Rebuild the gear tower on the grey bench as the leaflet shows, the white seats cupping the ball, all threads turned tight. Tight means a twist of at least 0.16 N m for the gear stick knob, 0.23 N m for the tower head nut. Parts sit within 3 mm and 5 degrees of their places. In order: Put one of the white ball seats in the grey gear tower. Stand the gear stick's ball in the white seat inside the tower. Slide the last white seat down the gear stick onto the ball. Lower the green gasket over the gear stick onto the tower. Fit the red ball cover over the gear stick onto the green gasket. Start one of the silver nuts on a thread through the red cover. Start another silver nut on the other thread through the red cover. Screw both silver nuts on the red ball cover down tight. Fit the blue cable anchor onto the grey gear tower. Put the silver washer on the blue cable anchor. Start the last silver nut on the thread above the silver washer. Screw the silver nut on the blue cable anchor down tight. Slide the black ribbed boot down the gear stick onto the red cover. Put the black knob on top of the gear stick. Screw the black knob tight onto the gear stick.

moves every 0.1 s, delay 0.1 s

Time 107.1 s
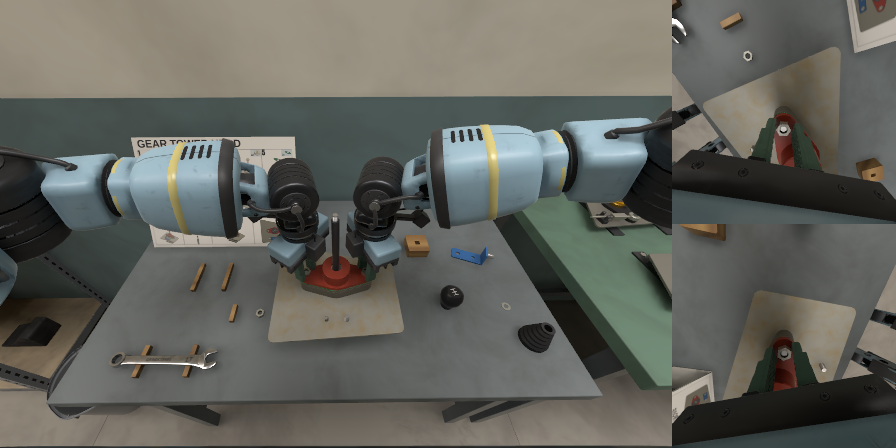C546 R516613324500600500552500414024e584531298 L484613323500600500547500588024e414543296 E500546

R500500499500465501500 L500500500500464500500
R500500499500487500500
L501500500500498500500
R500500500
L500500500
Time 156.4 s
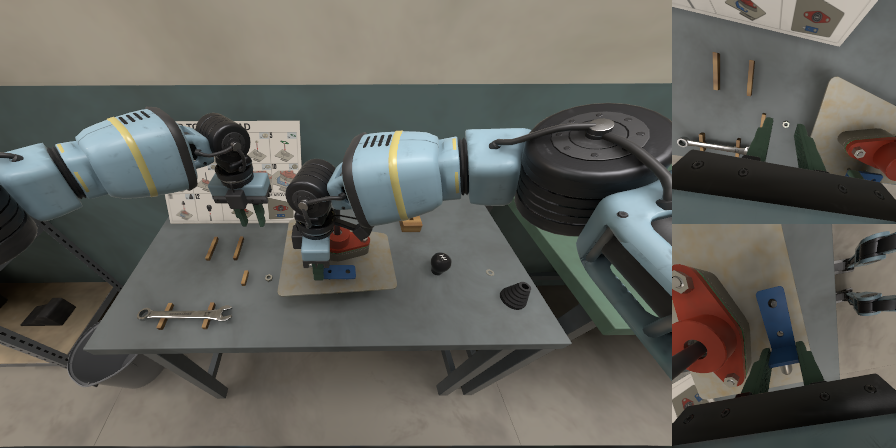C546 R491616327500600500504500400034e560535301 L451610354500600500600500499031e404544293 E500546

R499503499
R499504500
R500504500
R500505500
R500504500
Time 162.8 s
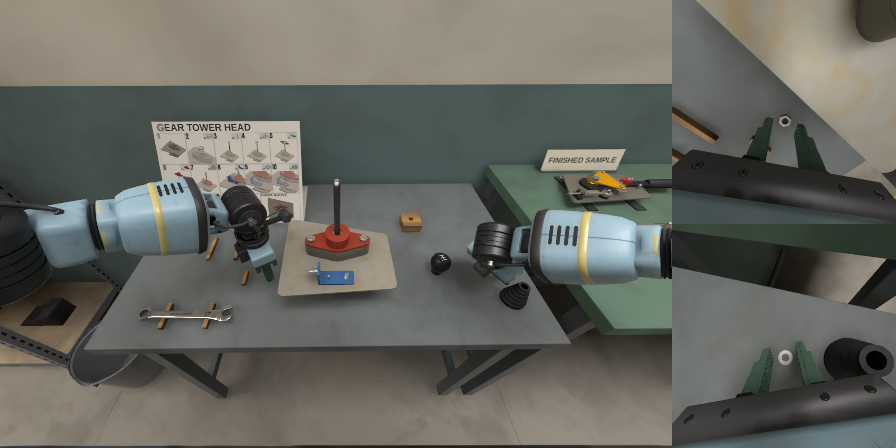C546 R605642346549582530551500414033e618551282 L456638339500600500551500414031e401557291 E500546

R500500500
hold
hold
hold
hold
hold
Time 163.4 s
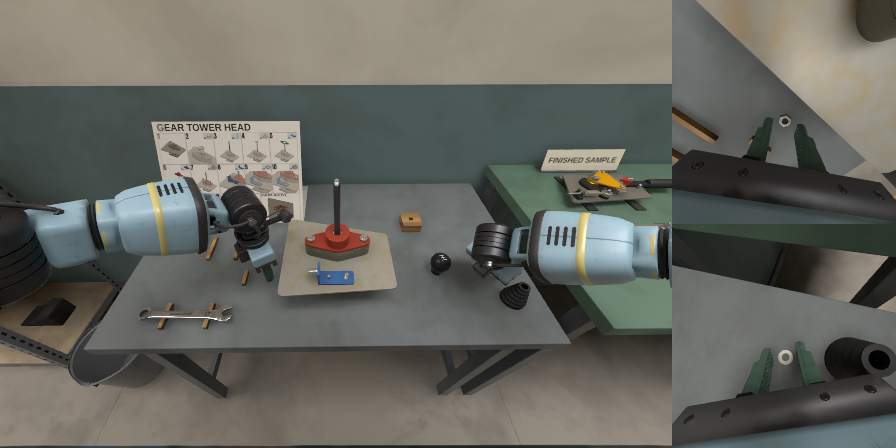C546 R605642346549582530551500414033e618552282 L456638339500600500551500414031e401557291 E500546

R500500500500500500480
hold
hold
hold
hold
hold
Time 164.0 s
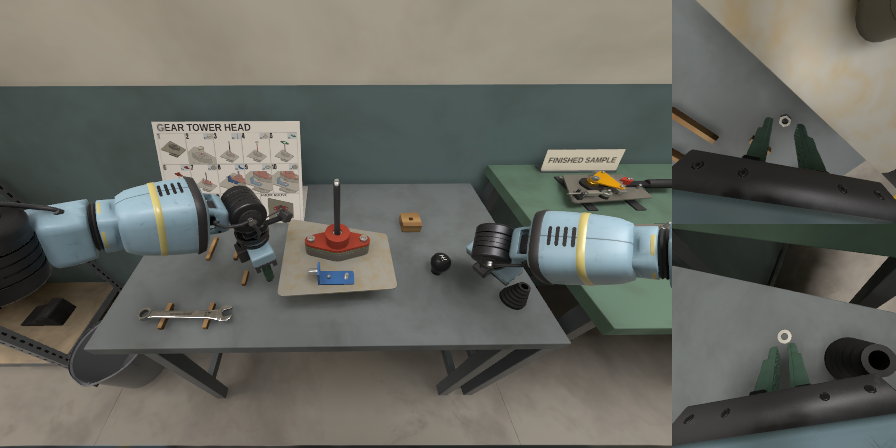C546 R605642346549582530551500414013e618552282 L456638339500600500551500414031e401557291 E500546

R500497500
R500493500499500499500
R500487500
R499485500500500500519
R500487500
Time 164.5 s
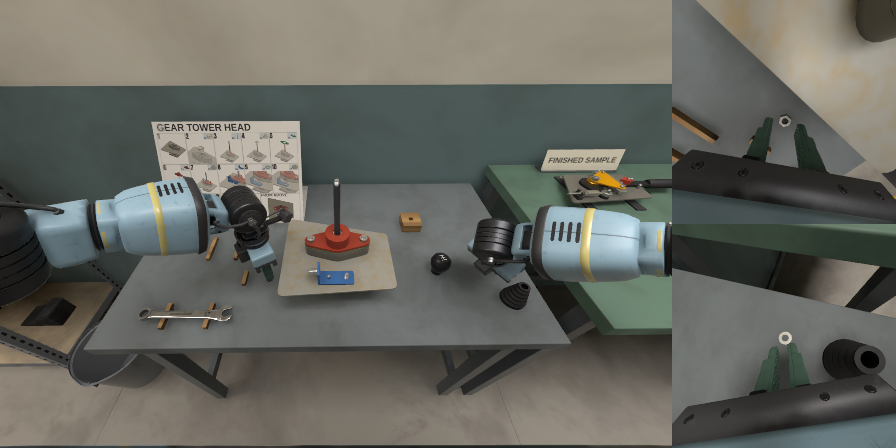C546 R605638346550582529551499414014e619550281 L456638339500600500551500414031e401557291 E500546

R500492500
hold
hold
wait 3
R501501500
R502502501
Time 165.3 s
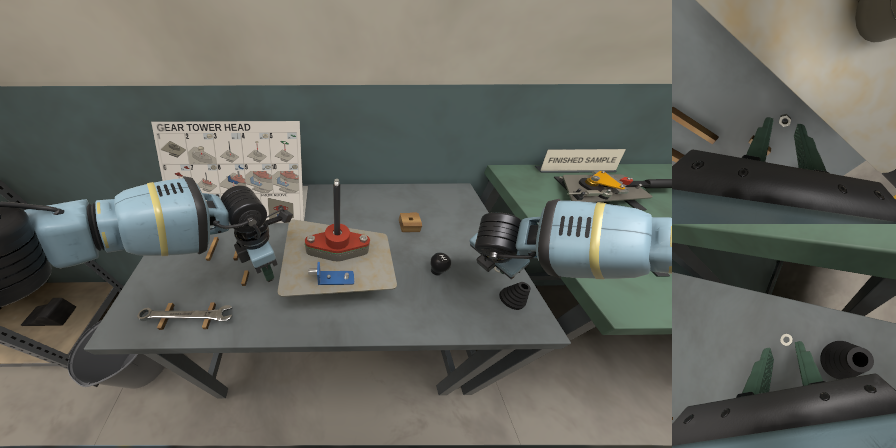C546 R605635346550582529551500414032e620548281 L456638339500600500551500414031e401557291 E500546

R504503501
R504504502
R504504502
R503504501
R503504501
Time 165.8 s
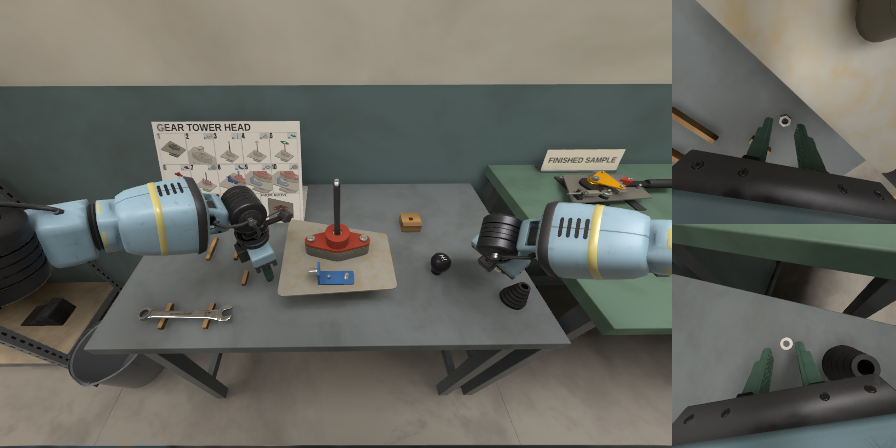C546 R607637347550582529551500414032e620549280 L456638339500600500551500414031e401557291 E500546

R504504501
R504504502
R504504502
R503504501
R503504501
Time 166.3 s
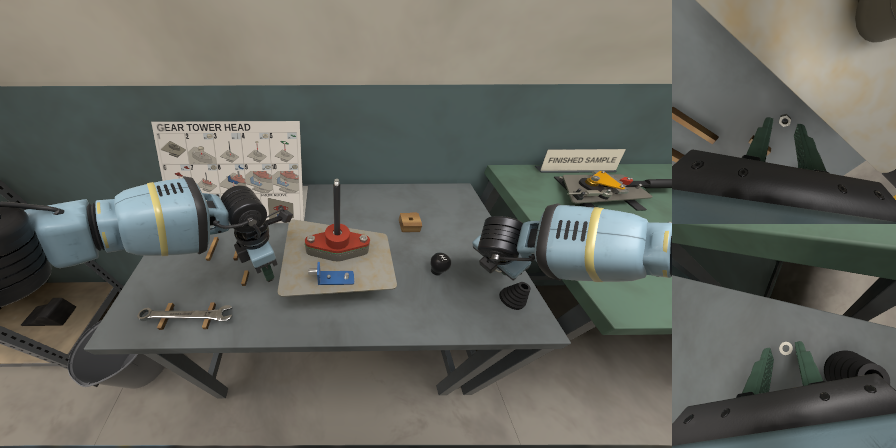C546 R608639348550582529551499414032e620551280 L456638339500600500551500414031e401557291 E500546

R504504501
R504504502
R503504502
R503504501
R504503501
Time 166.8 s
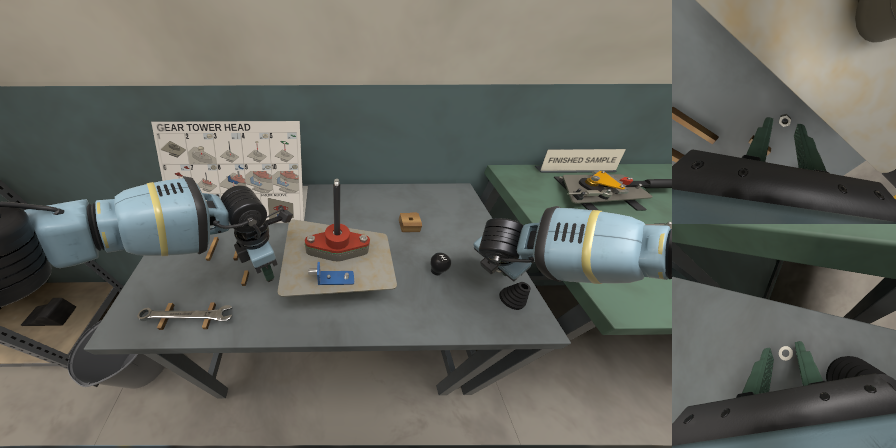C546 R610641349550582529551499414032e619552281 L456638339500600500551500414031e401557291 E500546

R504503501
R503503501
R500500500
hold
hold
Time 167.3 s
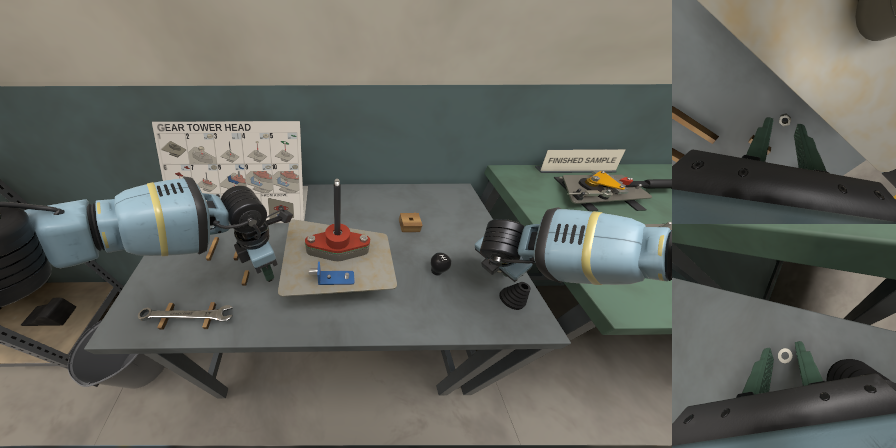C546 R611642349549582529551500414032e620552280 L456638339500600500551500414031e401557291 E500546

R500500500
hold
hold
R500500500500500500481
hold
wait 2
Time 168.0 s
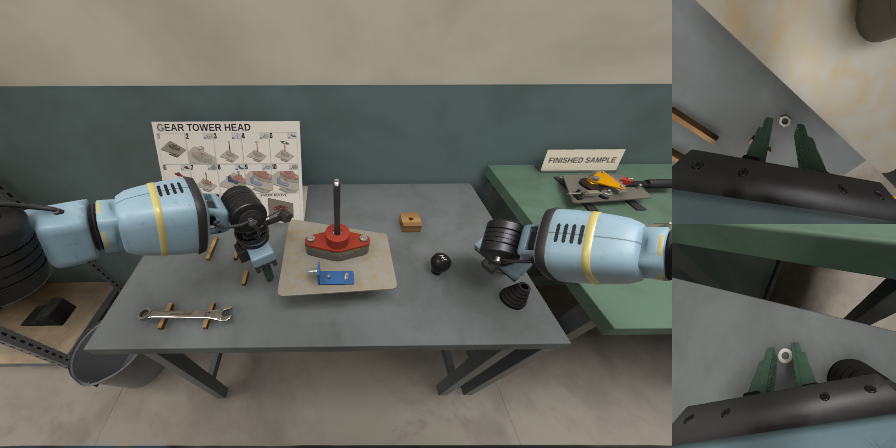C546 R611642349550582529551500414022e619552280 L456638339500600500551500414031e401557291 E500546

hold
hold
R499493500
R498486500501499501500
R492477499501496501500
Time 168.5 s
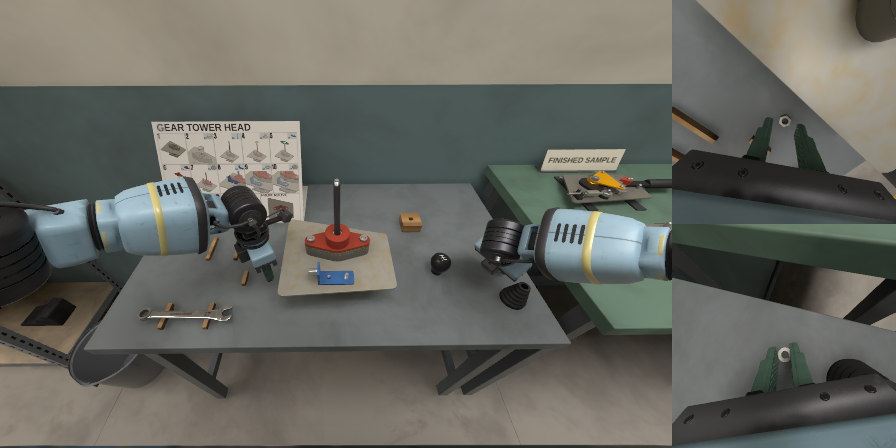C546 R611641349550582529551499414018e620552280 L456638339500600500551500414031e401557291 E500546

R484473497500492500500
R472473495500487500500
R461477493500482500500e503485497
R454478491500479500500e500485500
R450478491500478500500e498486502
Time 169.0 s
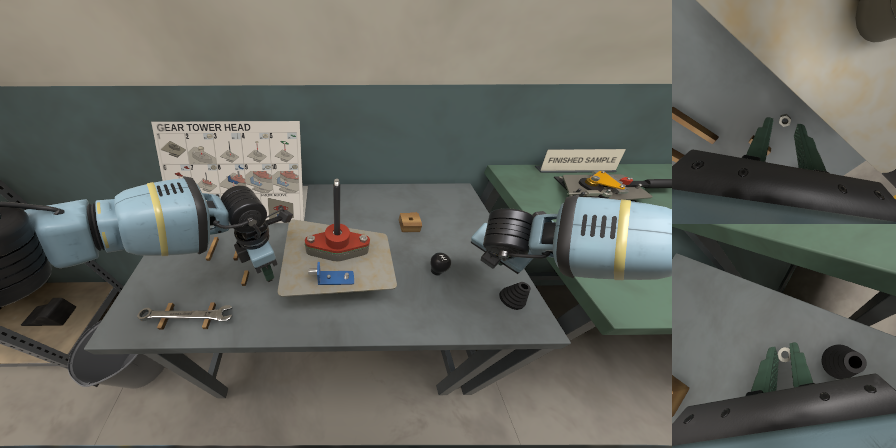C546 R599628347543582539567501425018e623545277 L456638339500600500551500414031e401557291 E500546

R449479490500477500500e498488502
R449478491500477500500e495488504
R447481490500476501500e494489505
R446484489500476501500e492490507
R447488488500476500500e488492510
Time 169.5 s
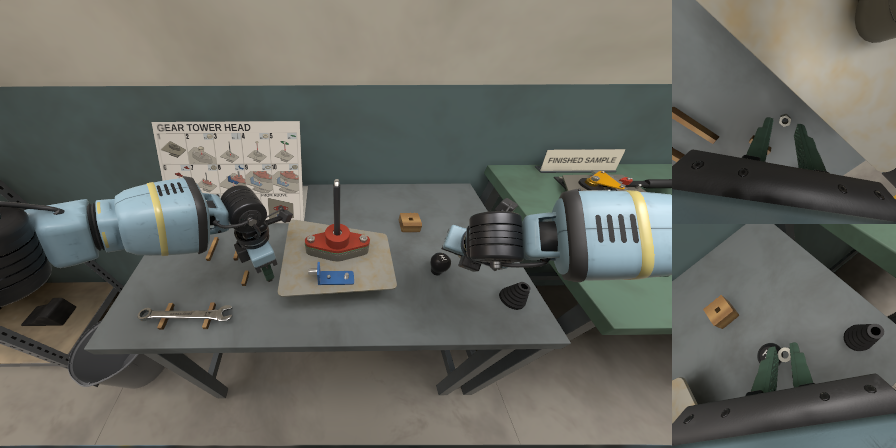C546 R572617341523582553592501460018e621538279 L456638339500600500551500414031e401557291 E500546

R445489488500475500500e485492512
R444492488500475500500e484494513
R444495488500475501500e481496514
R444498487500475501500e478497515
R445500487500475500500e477498515
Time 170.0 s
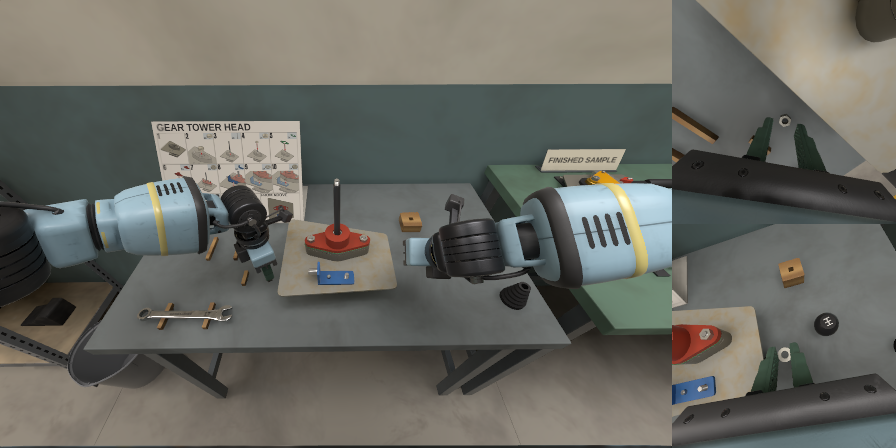C546 R542612334497582558600500505018e613534285 L456638338500600500551500414031e401556291 E500546

R446500487500476500500e475499515
R448501487500477501500e474499514
R455504488500481501500e475502513
R464505491500487501500e477504511
R477508494500493500500
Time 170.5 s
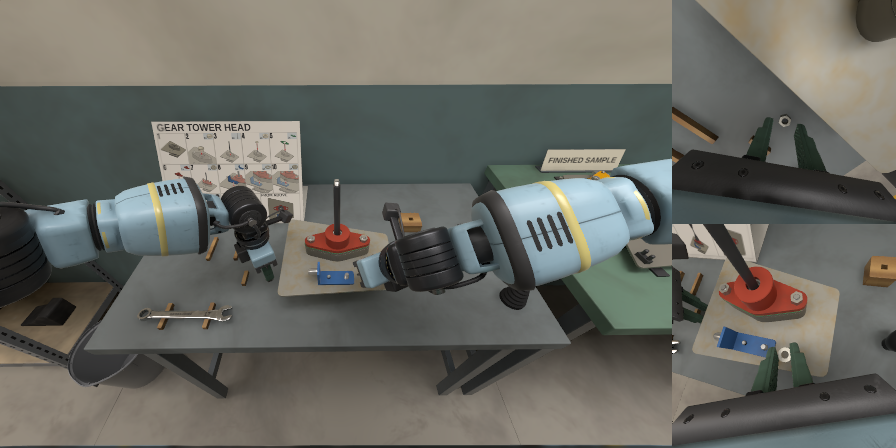C546 R514612327474582551589500546018e599534293 L456638338500600500551500414031e401556291 E500546

R488507497
R495506498
hold
hold
hold
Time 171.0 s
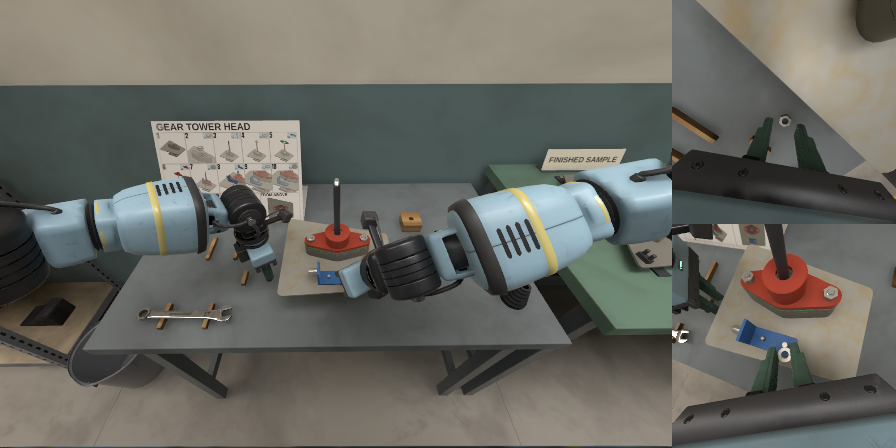C546 R507615324471582549586500551018e593536296 L456638338500600500551500414031e401556290 E500546

hold
R500500501
R499501503
R498502505
R498502505
R498502504
R497502504
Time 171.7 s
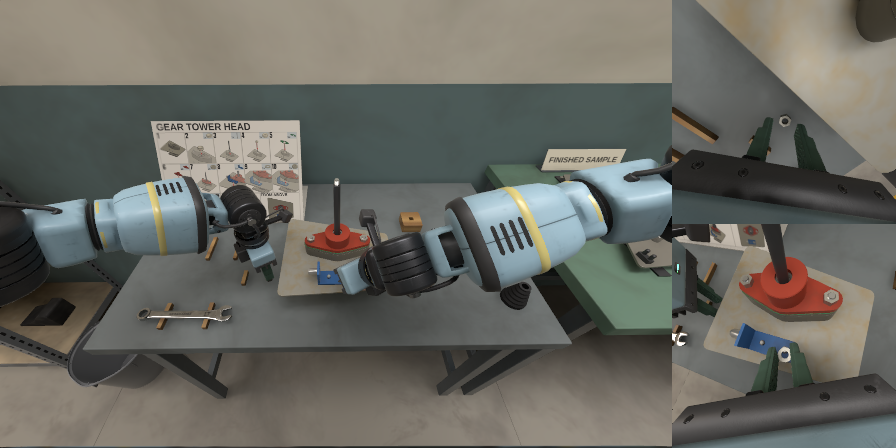C546 R507616326471582549586500551018e593536296 L456638338500600500551500414031e401556290 E500546

R497503504
R498503504
R499504503
R500505501
R500506500
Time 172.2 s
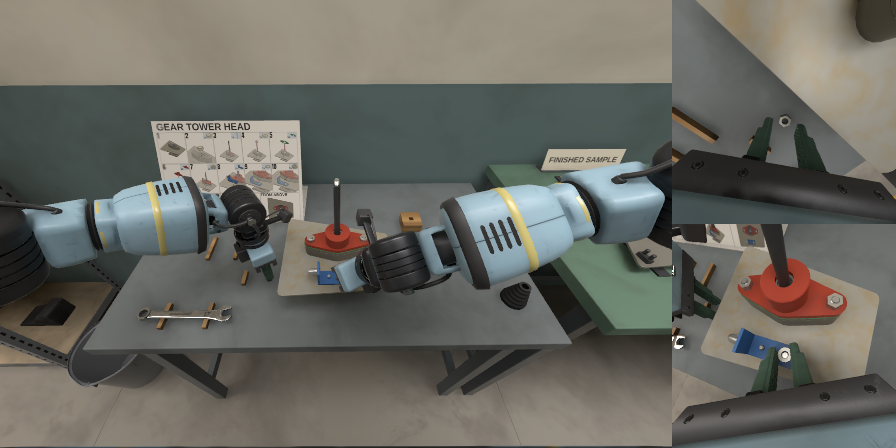C546 R506617328471582549586500551018e591538297 L456638338500600500551500414031e401556290 E500546

R500506500
R500505500e499501500
R500505500e499500500
R500504500
hold
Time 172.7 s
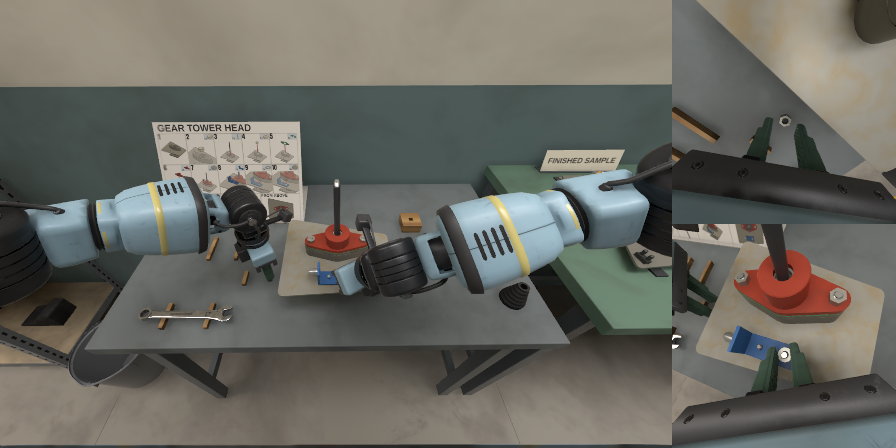C546 R506621329470582549586500551018e591540297 L456638339500600500551500414031e401557291 E500546

hold
hold
R500500500
R500500500500500500512
hold
hold
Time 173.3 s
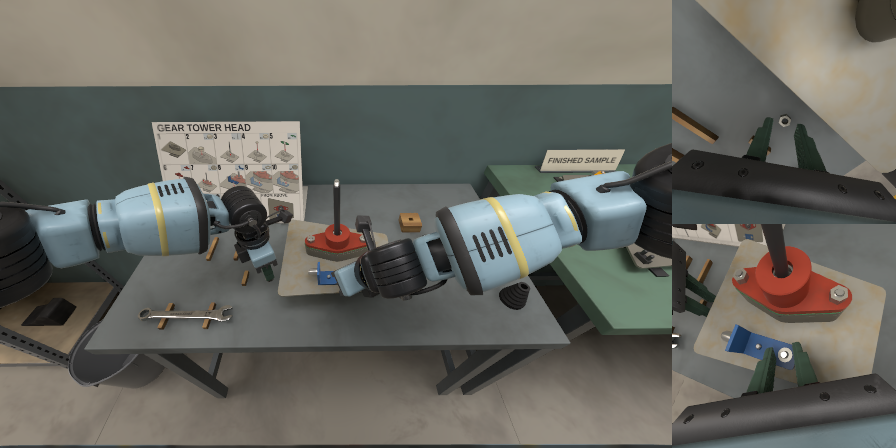C546 R506621329471582549586500551030e591541297 L456639339500600500551500414031e401557291 E500546

hold
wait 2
R501494500
R504487499500501500500
R511484497501505500500
R520485496502510501540e514492494
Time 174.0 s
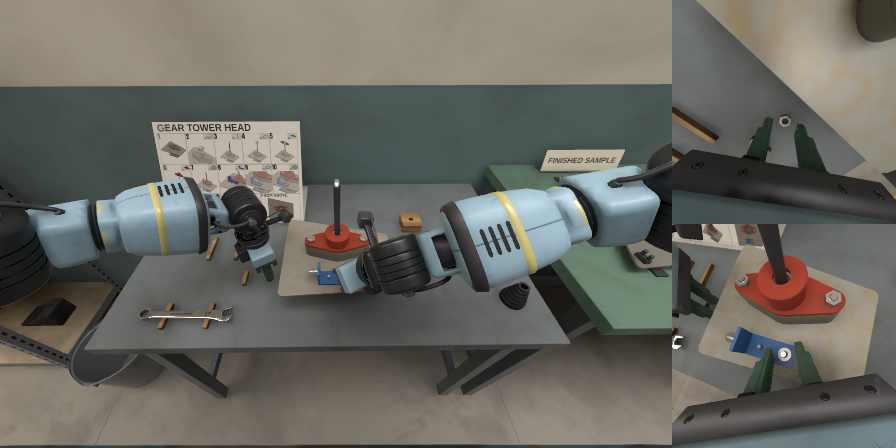C546 R507618328471582550587500550030e592539297 L456638339500600500551500414031e401557291 E500546

R533488496503517501540e519496492
R545492496504523501540e525503489
R552495495504527501529e526506488
R556495495505529501500e525505487
R558499494505530499500e522508488
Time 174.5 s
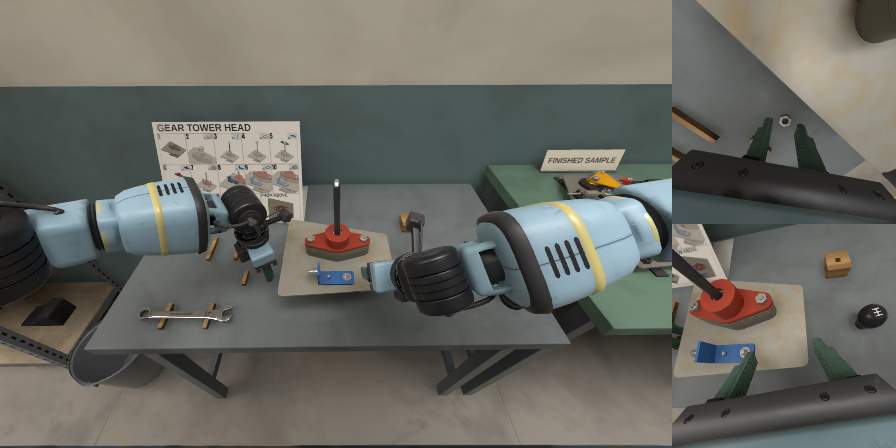C546 R528612326491577563599501514078e603538292 L456638339500600500551500414031e401556291 E500546

R558501493505530498500e518509489
R558506492505530498500e515510490
R557510492505530498500e515513490
R557514492505530497500e514517490
R556518491504529496500e512517491
